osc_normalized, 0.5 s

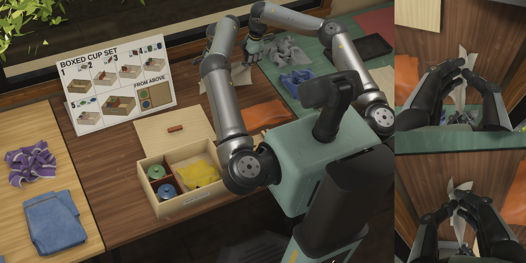R 701 -161 111, 8 1 -100, -100 -5 -8, 0, tips 0 -14 146, 23 -3 145, 0 4 148, -23 -2 146. L 692 27 113, 9 0 -100, 100 4 9, 0, tips 0 12 144, 23 0 145, 0 -5 148, -23 0 145. Base. Camera -566 753 1554, 55 -30 -78, -42 -91 5

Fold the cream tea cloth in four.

[0.032, 0.000, 0.155, 0.004, -0.070, 0.001, 1.00, 0.000, 0.000, 0.000, 0.000, 0.000, 0.000, 0.000, 0.000, 0.000, 0.000, 0.000, 0.000, 0.032, -0.002, 0.160, 0.003, -0.070, -0.001, 1.00, 0.000, 0.000, 0.000, 0.000, 0.000, 0.000, 0.000, 0.000, 0.000, 0.000, 0.000, 0.000, 0.000, 0.000, 0.000]
